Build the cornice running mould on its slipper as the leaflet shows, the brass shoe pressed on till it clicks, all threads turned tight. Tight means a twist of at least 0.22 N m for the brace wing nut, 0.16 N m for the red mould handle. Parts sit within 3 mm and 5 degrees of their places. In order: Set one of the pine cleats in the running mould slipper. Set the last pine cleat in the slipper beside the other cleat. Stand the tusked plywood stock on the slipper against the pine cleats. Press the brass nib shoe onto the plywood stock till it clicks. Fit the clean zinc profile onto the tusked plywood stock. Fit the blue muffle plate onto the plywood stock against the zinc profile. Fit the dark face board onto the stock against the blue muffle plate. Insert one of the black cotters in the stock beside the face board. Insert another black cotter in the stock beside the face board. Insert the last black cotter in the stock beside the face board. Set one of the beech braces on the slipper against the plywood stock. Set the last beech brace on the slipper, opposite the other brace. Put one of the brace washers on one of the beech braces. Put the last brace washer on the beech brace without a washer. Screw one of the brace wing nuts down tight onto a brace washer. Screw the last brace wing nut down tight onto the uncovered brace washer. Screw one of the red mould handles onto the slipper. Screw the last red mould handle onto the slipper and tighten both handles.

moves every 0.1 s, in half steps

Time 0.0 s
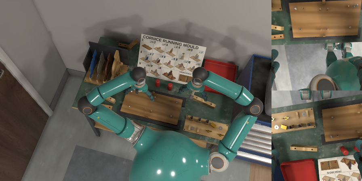C564 R566852411500600499406500535126t500425646i512574647m488574647e631814378 L494847410500600501594500465126t500575645i512426647m488426647e430814381

hold
R500494500e501510513 L499494498e498498507
R499478498502500499500e500522532 L499478498e495490515
R499460498e494520539 L499462498502500499500e495474515
R499448498e488506535 L499450498e497462508
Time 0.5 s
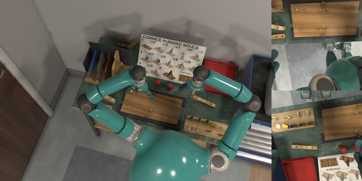C564 R566846410500600500406500535126t500425646i512574647m488574647e630817383 L494840410501600502594500465126t500575645i512426647m488426647e429812383

R499446498e484496525 L499446498e501454502
R500454500e488484513 L499452498e501452497
R501464502e494472500 L500462500e500452494
R501478504e500470494 L501476504e498454494
R501496504498500501500 L502494506498500501500e499474503
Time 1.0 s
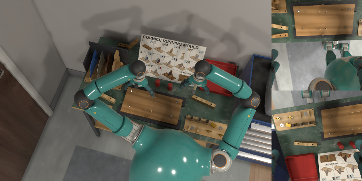C564 R566836410500600500406500535126t500425646i512574647m488574647e628812385 L494830410500600501594500465126t500575645i512426647m488426647e429799383

L501504504
hold
R500496500
hold
L500498500
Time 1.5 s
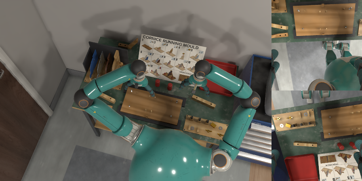C564 R566836411500600499406500535126t500425646i512574647m488574647e628812385 L494831410500600501594500465126t500575645i512426647m488426647e429798383

L499500503
L496500506500496500500
L494502511502492499500
L489502517502488499500e495502493
L483504522502482499500e493502488
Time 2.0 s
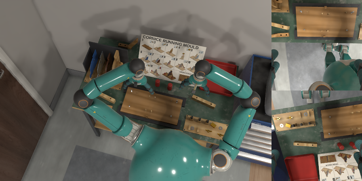C564 R566836411500600499406500535126t500425646i512574647m488574647e628812385 L492831413501600501596500472126t500575645i512426647m488426647e428799383

L478504528504478499500e491504488
L475506531504476499500e488506490
L471508535503472497500e488508490
L465510537503468497500e485510489
L457514540504466499500e484512487
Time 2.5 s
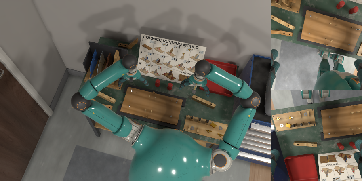C564 R566836411500600499406500535126t500425646i512574647m488574647e628812385 L484834422502600504600498497126t500575645i512426647m488426647e425801380

L454516541504464499500e483512485
L449518541503462497500e484514487
L445520540503460497500e482516486
L442526539504460499500e482518488
L439530536502460499500e483520489
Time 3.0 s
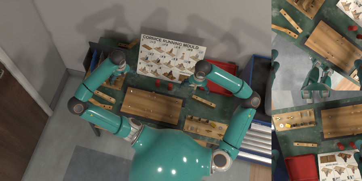C564 R566836411500600499406500535126t500425646i512574647m488574647e628812385 L469840434503600508594495533126t500575645i512426647m488426647e420805377

L438532533499460498500e481520490
L437536531499462498500e481520490
L438540528499464498500e484522491
L440542523498464501500e484524493
L443542520496466501500e485524495
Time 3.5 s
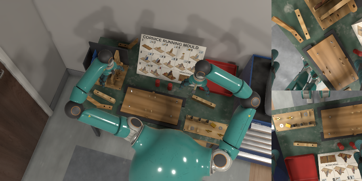C564 R566836411500600499406500535126t500425646i512574647m488574647e628813385 L452850441502600507577494564126t500575645i512426647m488426647e415811375

L446544516496468500500e485524495
L451546512496470500500e486524497
L456542508496474501500e488522496
L460542507496476501500e489520498
L465538505496480501500e491518499
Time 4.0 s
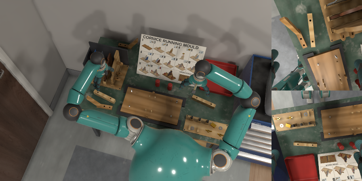C564 R566836411500600499406500535126t500425646i512574647m488574647e628812385 L440862444501600503558497581126t500575645i512426647m488426647e412817374

L472534504496482501500e491516499
L477532502496486501500e494514500
L481526501498488501500e496510500
L485518501498492501500e496508500
L491512499498494501500e498506501
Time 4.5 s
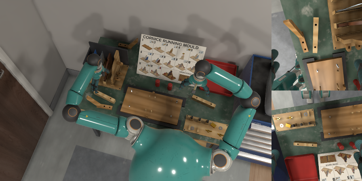C564 R566836411500600500406500535126t500425646i512574647m488574647e628812385 L435869444500600500549500587126t500575645i512426647m488426647e410821373

hold
hold
L500498500
hold
hold
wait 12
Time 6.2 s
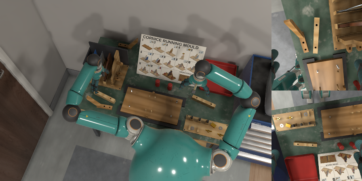C564 R566836411500600499406500535126t500425646i512574647m488574647e628812385 L434870444500600500548500588126t500575645i512426647m488426647e410821374

R522508496t500507500i500494500m500494500e525492482 L500510500t500493500i500507500m500507500
R548516490500498500500t500512500i500488500m500488500e553484458 L500518500t500488500i500512500m500512500
R573524485t500511500i500489500m500489500e571480439 L500520500t500489500i500512500m500512500
R585532482500496500500t500509499i500490499m500490499e575484428 L500520500t500491500i500511500m500511500
R591536480t500507500i500489500m500489500e574486420 L500520500t500493500i500511500m500511500
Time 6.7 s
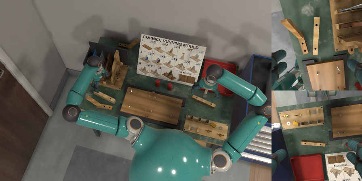C564 R583842408500600500406500533103t500439646i512559647m488559647e642809373 L434874444500600500548500588103t500561646i512441647m488441647e410821373

R589542481500496500500t500506500i500489500m500489500e569500424 L500524500t500494500i500511500m500511500
R585546482t500506500i500488500m500488500e562520438 L500528500t500494500i500511500m500511500
R584552485499496498500t500506500i500489500m500489500e558534445 L500534500t500494500i500511500m500511500
R582556486t500507500i500489500m500489500e555540447 L500534500t500493500i500511500m500511500
R580558484500498500500t500508500i500488500m500488500e549536443 L500534500t500492500i500511500m500511500
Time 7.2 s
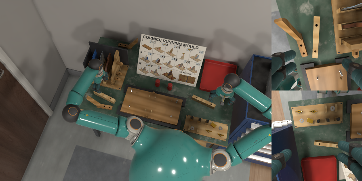C564 R605856403500600500405500530077t500448646i512542647m488542647e659814356 L434883444500600500548500588077t500552646i512458647m488458647e410821373

R577562483500498500500t500509500i500488500m500488500 L500536500t500491500i500512500m500512500
R575562484501496497500t500509500i500488500m500488500 L500536500t500491500i500512500m500512500
R570562486t500509500i500495500m500495500 L500534500t500491500i500505500m500505500
R562558489500498500500t500509500i500495500m500495500 L500534500t500491500i500506500m500506500
R550548491500498500500t500512500i500497500m500497500 L500536500t500489500
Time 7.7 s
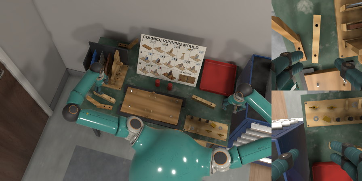C564 R624873399500600500404500528052t500462646i512531647m488531647e668824340 L434892444500600500548500588051t500538646i512470647m488470647e410821374

R536534493t500502499 L500534500t500496500i500501500m500501500
R519518495t500509498i500490498m500490498 L498534501t500493498i500507498m500507498
Rt500502500i500499500m500499500 L500534500t500496500i500501500m500501500
Rt500510499i500494499m500494499 L500532500t500494499i500504499m500504499
Rt500502501i500504501m500504501 L500530500t500488498i500507499m500507499e498508507
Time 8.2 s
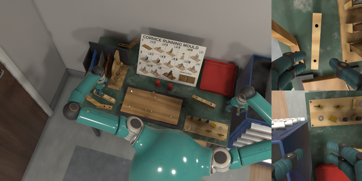C564 R628876398500600500404500528036t500472645i512524646m488524646e670826336 L434901444500600500548500587038t500529645i512474646m488474646e410821376

L500530500t500499500i500498500m500498500
L500530500
L500526500i500495501m500495501
L500522500
L500518500500498500500
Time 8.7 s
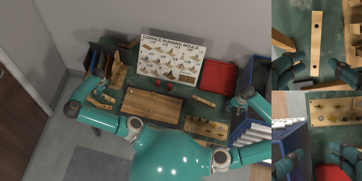C564 R628876398500600500404500528040t500471646i512528647m488528647e670826336 L434909444500600500549500587039t500529645i512472647m488472647e410822378

L500516500
L500516500
L500514500
L500508500
hold
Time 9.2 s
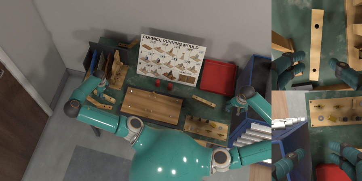C564 R628876398500600500404500528040t500471646i512528647m488528647e670826336 L434912444500600500548500588039t500529645i512472647m488472647e410823380

hold
L494512500t500496500i500504500m500504500
L490524502t500496499i500503499m500503499
L488526502t500497500i500503500m500503500
L491522504501500502500t500496499i500503499m500503499
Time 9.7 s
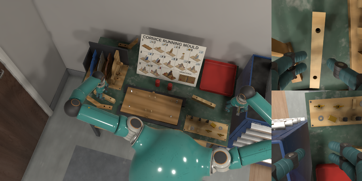C564 R628876398500600500404500528040t500471646i512528647m488528647e670826336 L432916444500600500548500588033t500526645i512475646m488475646e411823381

L494524502t500492498i500507499m500507499
L498528501t500498500i500501500m500501500
L500526500t500502501i500499501m500499501
L500520500
L500510500t500503501
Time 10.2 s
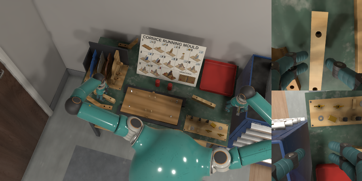C564 R628876398500600500404500528040t500471646i512528647m488528647e670826336 L432922445499600500548500588030t500524645i512477647m488477647e411824384

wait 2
Lt500496500i500504500m500504500
Lt500495500i500505500m500505500
Lt500495500i500505500m500505500
Lt500495500i500505500m500505500
Lt500495500i500505500m500505500
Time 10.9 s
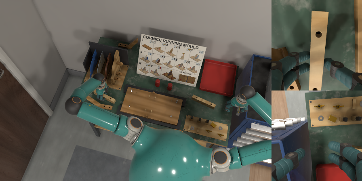C564 R628876398500600500404500528040t500471646i512528647m488528647e670826336 L432922445499600500548500588021t500519646i512482647m488482647e411824384

Lt500498500i500506500m500506500
Lt500495498i500504498m500504498
Lt500489495i500508496m500508496
Lt500484493i500510495m500511495
hold
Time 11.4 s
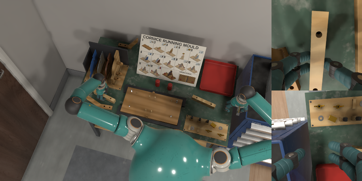C564 R628876398500600500404500528040t500471646i512528647m488528647e670826336 L432923445499600500548500588017t500518645i512484646m488484646e411824384

Li500511496
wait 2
L500492500
L500484500
L500474500
L500468500
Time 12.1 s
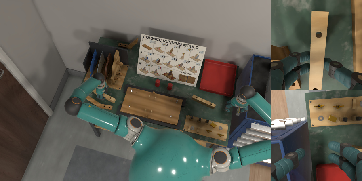C564 R628876398500600500404500528040t500471646i512528647m488528647e670826336 L432919445499600500548500588017t500517645i512484646m488484646e411823383

L500472500
L502482499e496504489
L500490500
hold
hold
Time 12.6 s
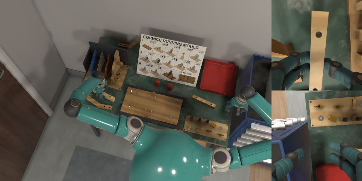C564 R628876398500600500404500528040t500471646i512528647m488528647e670826336 L432915445499600500548500588017t500517645i512484646m488484646e410823381

hold
L514486497500508500500
L532472494500518500500
L561470487500532500500
L587476481500546500500
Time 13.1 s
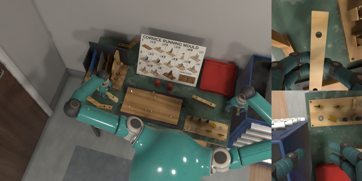C564 R628876398500600500404500528040t500471646i512528647m488528647e670826336 L441910443499600500563500578017t500517645i512484646m488484646e410823380

L599478479500554500500
L599478479499552498500
L601480478497554499500
L599482479498554501500
L599488479500554500500
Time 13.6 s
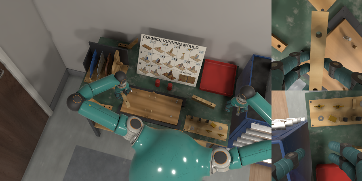C564 R628876398500600500404500528040t500471646i512528647m488528647e670826336 L469905437499600500593501538017t500517645i512484646m488484646e412825390

L601492478499554498500
L599498479499554498500
L599504479499552498500
L595508480500552500500e553524589
L588510483500548500500
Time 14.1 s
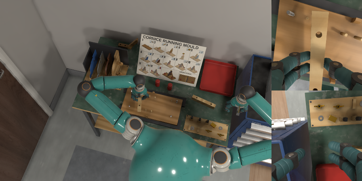C564 R628876398500600500404500528040t500471646i512528647m488528647e670826336 L496905431499600500599501489017t500517645i512484646m488484646e422832412

L572508485500538500500
L550508490499526498500
L526504494499514498500
hold
hold
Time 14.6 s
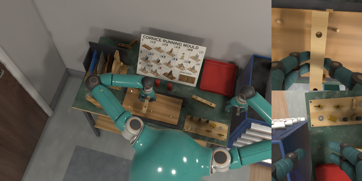C564 R628876398500600500404500528040t500471646i512528647m488528647e670826336 L505906429500600500596500472017t500517645i512484646m488484646e431835422

L501506502
L503512503
L503516503499498498500
L503518503
R500500500 L501520502
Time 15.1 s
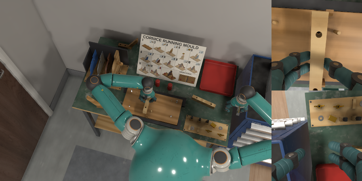C564 R628876398500600500404500528040t500471646i512528647m488528647e670826336 L506910430501600500596499473017t500517645i512484646m488484646e432836423

L500522500
L500524500
L500526500
L500522500
L500514500
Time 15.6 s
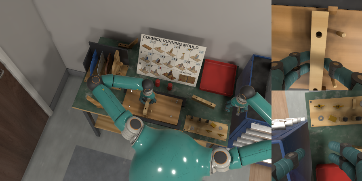C564 R628876398500600500404500528040t500471646i512528647m488528647e670826336 L506917430501600500596499473017t500517645i512484646m488484646e432839424

L500506500
L500502500
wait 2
Lt500493497i500506498m500506498
Lt500499500i500501500m500501500
Lt500501500i500498500m500498500
Lt500502500i500497500m500497500
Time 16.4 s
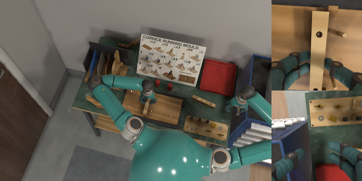C564 R628876398500600500404500528040t500471646i512528647m488528647e670826336 L506917430501600500596499473019t500519645i512483646m488483647e433840424

Lt500503500i500497500m500497500
hold
Li500498500m500498500
Lm500498500
Lt500501500
Li500499500
hold
Li500499500
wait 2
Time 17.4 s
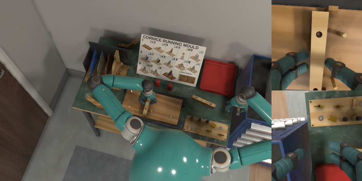C564 R628876398500600500404500528040t500471646i512528647m488528647e670826336 L506917430501600500596499473027t500523645i512478647m488478647e433840424

L500486500
L498468501
L488446507
L473430515
L458424525
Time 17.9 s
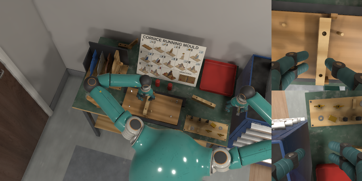C564 R628876398500600500404500528040t500471646i512528647m488528647e670826336 L502904432501600500596499473027t500523645i512478647m488478647e429835420

L448424531501498502500
L445430534
L445436534500500500500
L455450528
L467466519
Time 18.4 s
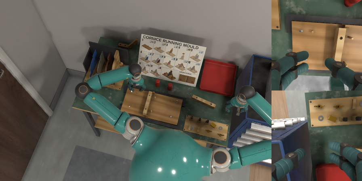C564 R628876398500600500404500528040t500471646i512528647m488528647e670826336 L488887441501600500597499474027t500523645i512478647m488478647e420829408

L482484509
hold
L500500500
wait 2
B499502500
B498506501
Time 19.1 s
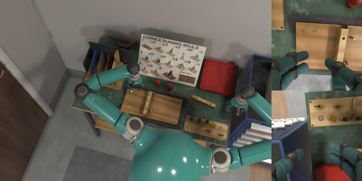C564 R627876398500600500404500528040t500471646i512528647m488528647e670826336 L486886441500600500597500474027t500523645i512478647m488478647e419828406

L498500501 B497511502
B496515503
B495519503
B494523504
B492526504
